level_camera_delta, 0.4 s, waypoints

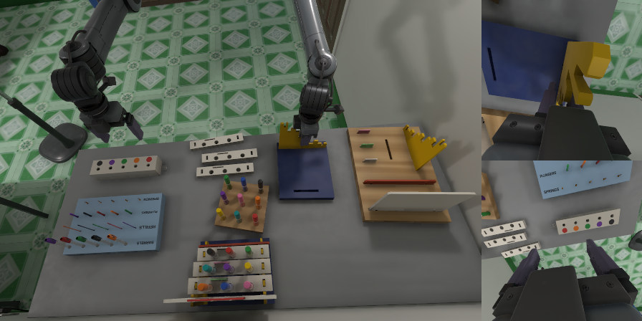R -408 585 411, 0 100 0, -100 0 -3, 94. L 148 752 475, -1 100 0, 2 0 100, 26. Base. Camera 838, -9 88 47, 100 10 0

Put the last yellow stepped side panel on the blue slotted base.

R500500500 L507462499500499500500 B500500500
